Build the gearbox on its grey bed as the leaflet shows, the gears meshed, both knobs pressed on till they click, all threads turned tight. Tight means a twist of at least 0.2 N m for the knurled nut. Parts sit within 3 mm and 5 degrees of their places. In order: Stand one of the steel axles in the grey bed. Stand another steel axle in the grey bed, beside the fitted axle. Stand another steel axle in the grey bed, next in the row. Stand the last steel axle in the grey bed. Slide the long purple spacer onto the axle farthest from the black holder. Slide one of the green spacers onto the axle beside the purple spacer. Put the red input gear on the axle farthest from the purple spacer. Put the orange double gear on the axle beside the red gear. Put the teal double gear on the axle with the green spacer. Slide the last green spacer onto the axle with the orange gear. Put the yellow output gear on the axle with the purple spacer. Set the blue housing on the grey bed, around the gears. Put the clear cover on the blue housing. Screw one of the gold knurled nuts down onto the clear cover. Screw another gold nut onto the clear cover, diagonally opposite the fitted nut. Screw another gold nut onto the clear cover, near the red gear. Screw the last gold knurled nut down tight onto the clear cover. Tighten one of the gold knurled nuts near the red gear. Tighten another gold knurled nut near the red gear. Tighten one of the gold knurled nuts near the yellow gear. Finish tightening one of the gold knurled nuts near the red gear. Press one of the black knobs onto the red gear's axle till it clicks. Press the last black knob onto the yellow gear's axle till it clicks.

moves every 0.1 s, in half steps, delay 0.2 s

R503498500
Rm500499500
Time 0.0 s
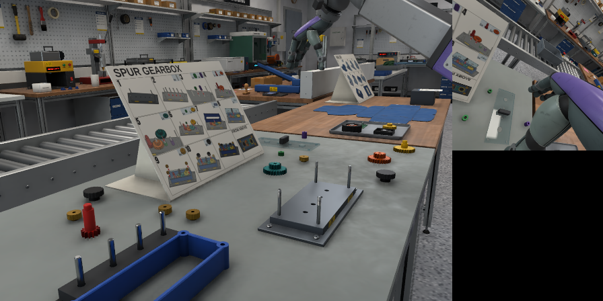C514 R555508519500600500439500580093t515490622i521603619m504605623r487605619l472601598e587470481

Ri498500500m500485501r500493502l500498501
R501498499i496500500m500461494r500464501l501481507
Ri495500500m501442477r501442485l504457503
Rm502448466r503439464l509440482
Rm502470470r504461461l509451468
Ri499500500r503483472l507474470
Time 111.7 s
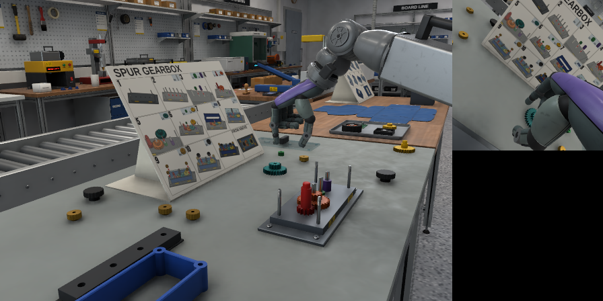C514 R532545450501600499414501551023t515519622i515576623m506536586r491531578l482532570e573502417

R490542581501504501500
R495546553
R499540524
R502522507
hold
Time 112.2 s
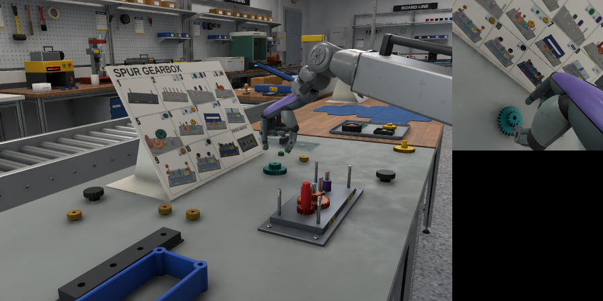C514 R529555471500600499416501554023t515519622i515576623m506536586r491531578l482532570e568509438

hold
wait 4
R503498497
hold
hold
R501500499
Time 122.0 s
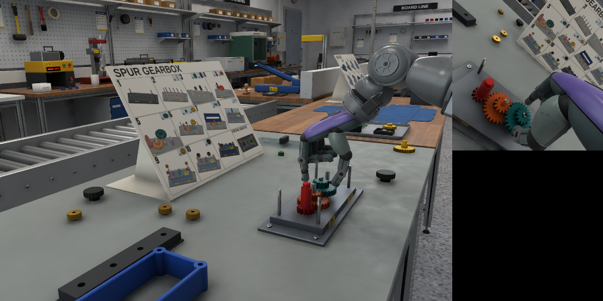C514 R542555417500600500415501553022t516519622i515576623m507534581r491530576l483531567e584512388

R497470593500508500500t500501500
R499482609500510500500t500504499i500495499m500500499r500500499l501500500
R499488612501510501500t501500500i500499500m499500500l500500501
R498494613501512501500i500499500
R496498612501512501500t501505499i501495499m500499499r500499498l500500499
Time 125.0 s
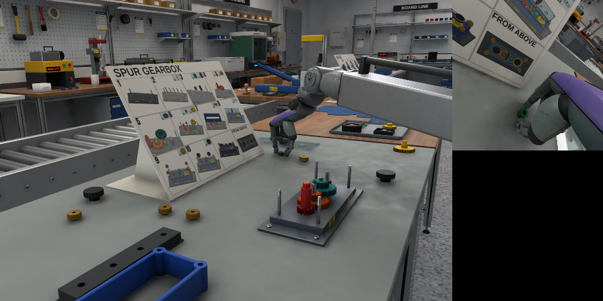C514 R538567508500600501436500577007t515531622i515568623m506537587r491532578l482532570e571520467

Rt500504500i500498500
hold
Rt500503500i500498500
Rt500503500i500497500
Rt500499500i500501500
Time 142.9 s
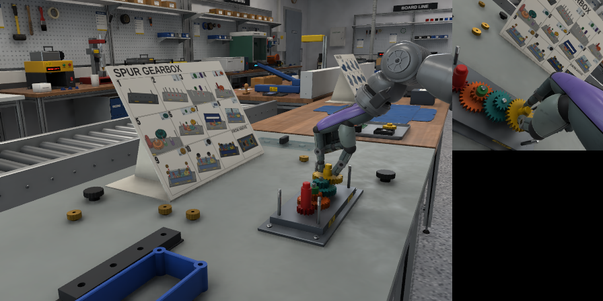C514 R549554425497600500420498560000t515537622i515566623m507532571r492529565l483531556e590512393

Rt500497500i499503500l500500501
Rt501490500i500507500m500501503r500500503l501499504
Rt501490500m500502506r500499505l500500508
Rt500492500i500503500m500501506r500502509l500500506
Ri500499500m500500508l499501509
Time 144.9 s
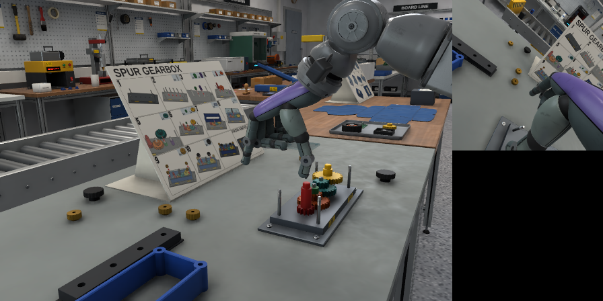C514 R514541388499600501419499559058t515495622i515599620m506536587r491531578l482532570e562500366

R424504417
R424506417500498500500
R425510419
R424512420499498501500
R425516419499498501500
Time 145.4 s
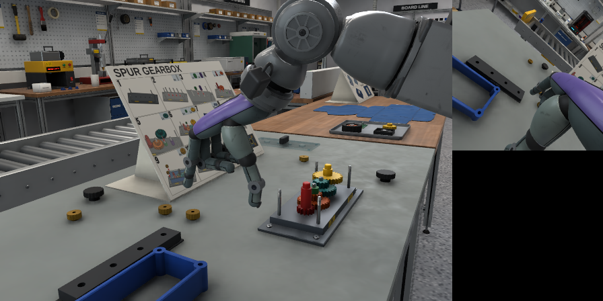C514 R493543366500600501418499557061t515493622i515601619m506536587r491531578l482532570e543501348

R427520420
R433528426499498501500
R441532437
R460534457500498500500
R478530477
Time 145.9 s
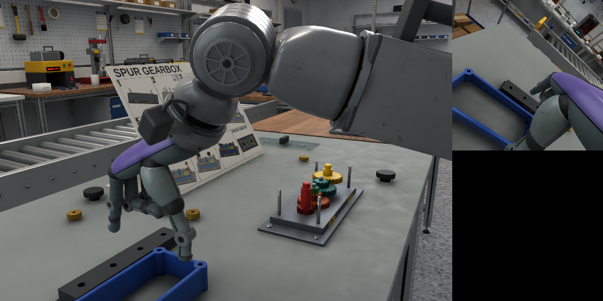C514 R473549345500600501417499556061t515493622i515601619m506536587r491531578l482532570e524505331

R494516492
R501502499
hold
hold
R503514497
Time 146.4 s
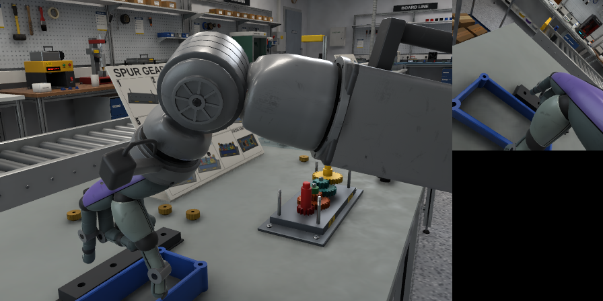C514 R469554341500600501417500556061t515493622i515601619m506536587r491531578l482532570e519510326

R505530494497500500500
R504534496
R503530500500500500500t500501500i500499501
R503518500t500505500i500496501
R503508500
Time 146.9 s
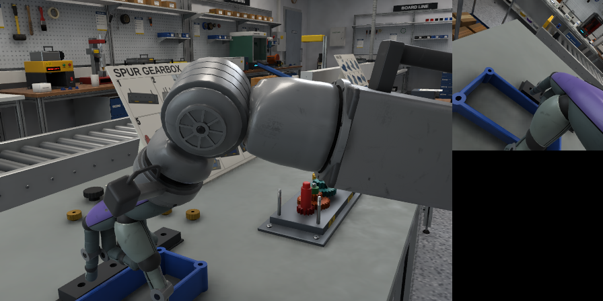C514 R469560340500600500417500556061t515493622i515601619m506536587r491531578l482532570e519514326

Rt500504500i500497501
R501500501t500505500
hold
Rt500505500i500497501
Rt500499500i500496501
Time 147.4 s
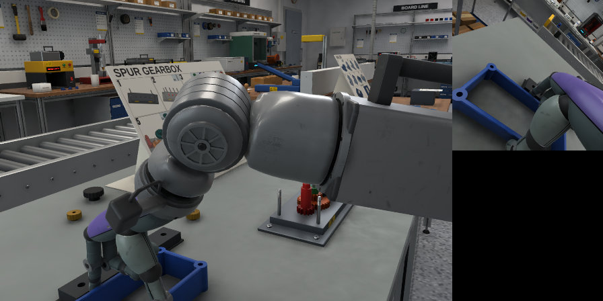C514 R469563340500600500417500556052t515500622i515597621m506536587r491531578l482532570e519517326

Ri500495501
Rt500511501i500490502m500499498r500500498l501500499
Rt501525499i501480502m501498496r500499496l501499496
Rt502536496i502471501m501498496l502499496
Rt502534496m500498496r500499496l502499496
R501494501t502535495i501470500m500498496r500499496l502500496
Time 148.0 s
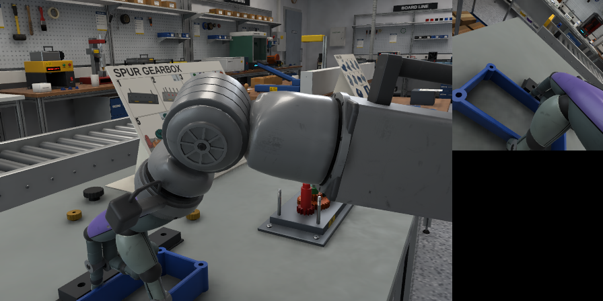C514 R469563340500600500417500556048t515501622i515593622m506535585r491531577l482532569e519517326

R506474505t502534495m500498496r500499496l501499496
R516450515i501469500m500499496r500499496l501499496
R535438533t502533495m500499496r500499496l500499496
R553438552i502470500m500499496r500499496
R564446566m500499496r500499496l500500498
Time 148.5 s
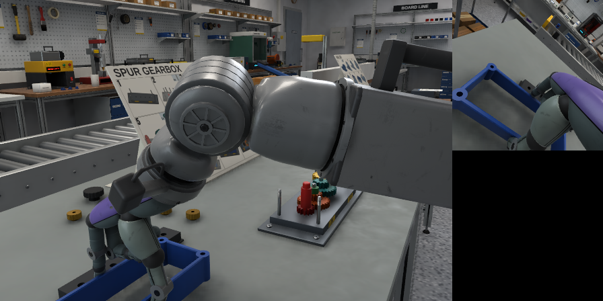C514 R470558341500600500417500556045t515502622i515592622m507532579r492529572l484530562e520513327

R570456571m500499496r500500496l500501498
R570466571500498500500
R570470574m500500497r500500496
R573474577
R575476576
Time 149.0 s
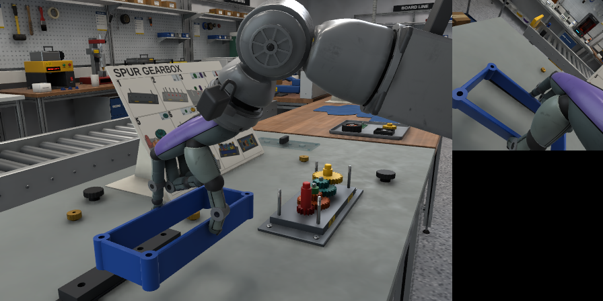C514 R487545358499600500417500555044t515503622i515592622m507531573r492528567l483531557e536502341

R573482574t501533495m500501498r500501497
R575484576
R576486577
R575488576
R573490577
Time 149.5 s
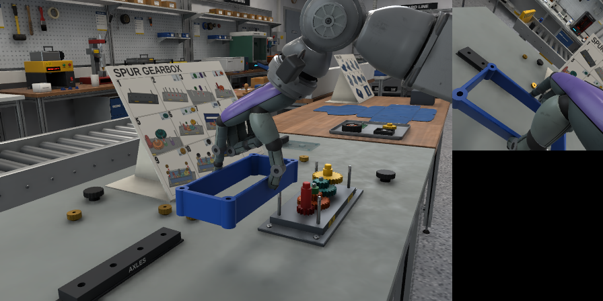C514 R506540378499600499416500555045t515503622i515593622m507532570r492529564l483531556e553499357

R575494578
R576498577
R575502576501498499500
R569510570
R563516565
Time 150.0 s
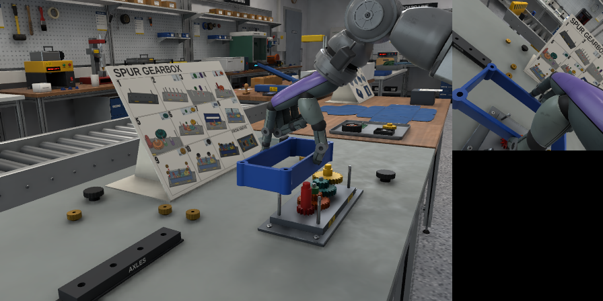C514 R526538399499600499416500555045t515503622i515593622m507532570r492529564l483531556e570498374

R547522547
R528522526
R512514511
R506504503
R503498500
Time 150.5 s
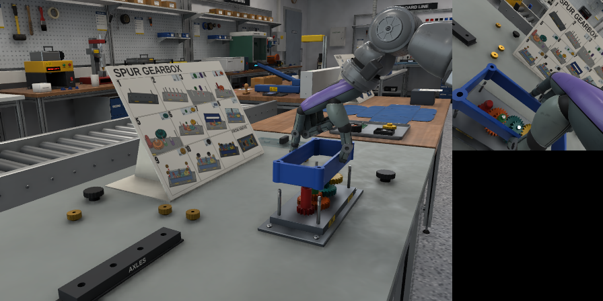C514 R539543413500600500416500554045t515503622i515593622m507532570r492529564l483531556e582502385

hold
hold
R503500500
R504502501499500501500
R504504501
R503504500497500500500
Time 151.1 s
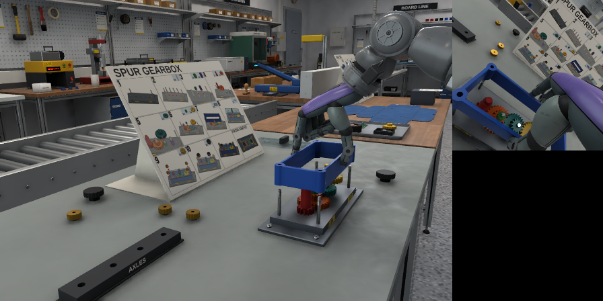C514 R540544413500600500416500554045t515503622i515593622m507532570r492529564l483531556e582503385

R503504500
R503504500
R503504500
R501504499
hold
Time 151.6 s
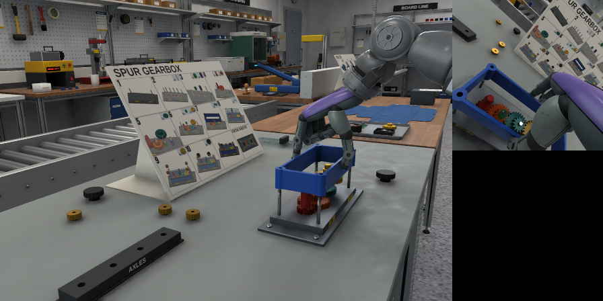C514 R540546414500600498416501554045t515503622i515593622m507532570r492529564l483531556e582504386

R503502500
R503506500
R501510501
R501510501
R503510500
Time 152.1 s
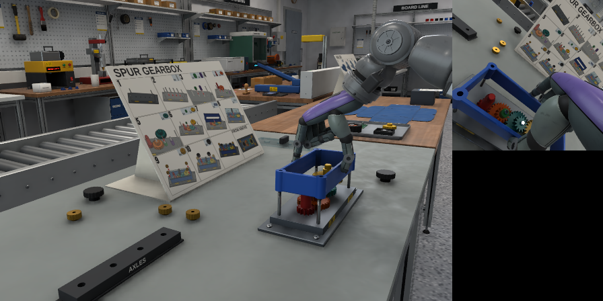C514 R540548413500600498416501554045t515503622i515593621m507532570r492529564l483531556e582506386

R503508500t500533495
R503508500
R503508500
R503510500
R503510500
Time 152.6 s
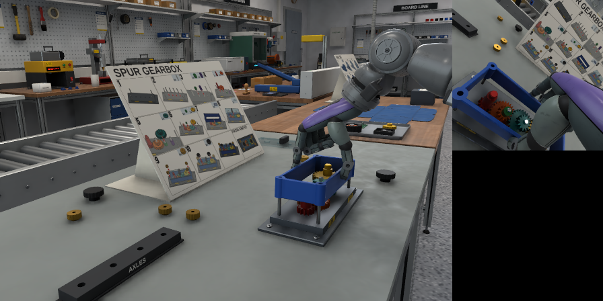C514 R540551413500600498416501554045t515503622i515593621m507532570r492529564l483531556e583508386

R501510501
R501508501
R503508500
R503510500
R503510500
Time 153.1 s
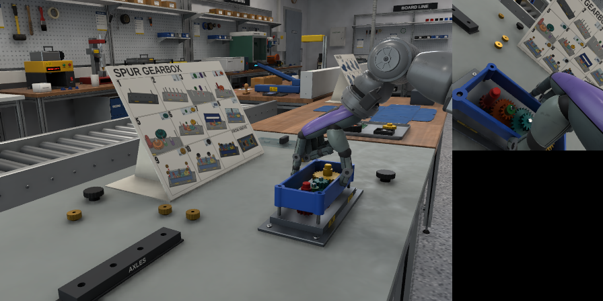C514 R540554413500600498416501554045t515503622i515593622m507532570r492529564l483531556e583511385

R504508501
R504508501
R503498500
hold
hold
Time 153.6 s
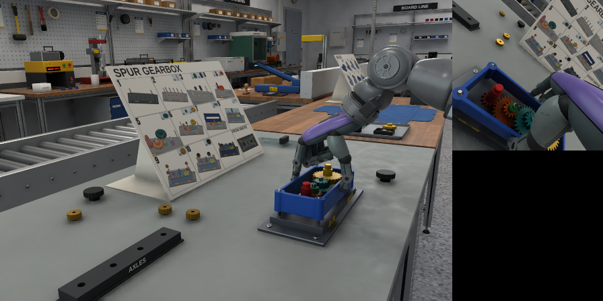C514 R540557413500600498416501554045t515503622i515593621m507532570r492529564l483531556e583513385

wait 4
R503498503
R502498504500498500500
R500498503
hold
R500500500501502501500
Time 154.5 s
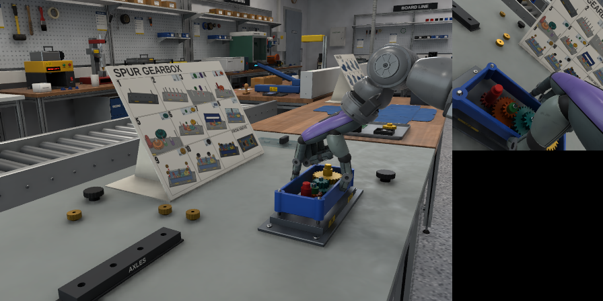C514 R540556414500600498416501554045t516503622i515592622m507532570r492529564l483531556e583513386

R500500500501504501500
R501500499500502500500
R503498497500498500500
R504498498500496500500
R504498498
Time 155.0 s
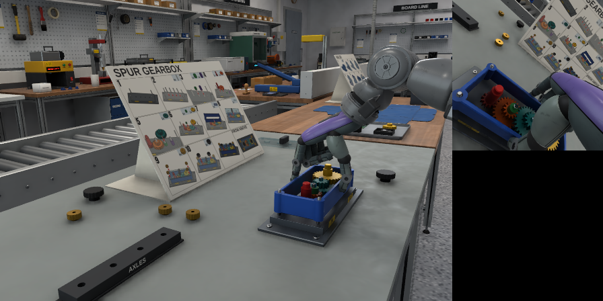C514 R540557413500600499416500555045t514503622i515593621m507532570r492529564l483531556e582513385

R506500500
hold
R506500503500502500500
hold
R504498504
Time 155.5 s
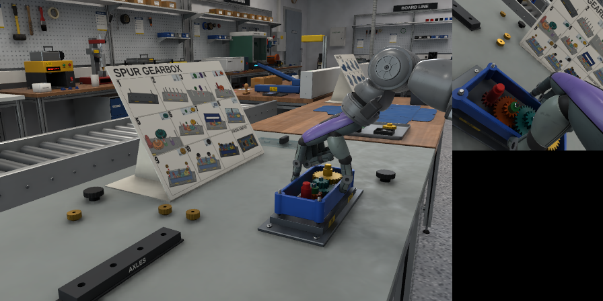C514 R540557413500600499416500554044t515503622i515593621m507532570r492529564l483531556e583513385

hold
R503498503500498500500
R501498501
Rt498533495i502469500
R503498500
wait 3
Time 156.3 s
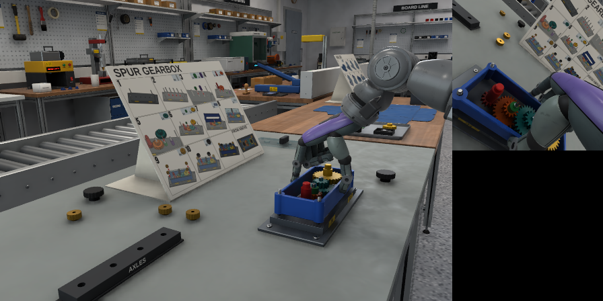C514 R540557413500600499416501554044t515503622i515593621m507532570r492529564l483531556e583514385

hold
R501498501
R501502501
R503506500
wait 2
R501500501t499530496i502473501
R501502501t500514500i501488502r500500499
